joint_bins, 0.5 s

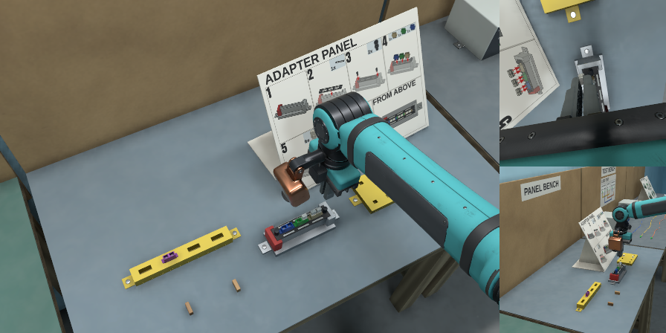R joints -6 -6 112 -1 74 -91, 578 55 103, 0 -1 -100, -99 -12 0, 5. Camera 124 390 965, 54 -20 -82, -34 -94 0

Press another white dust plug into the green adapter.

106 128 136 128 121 150 0
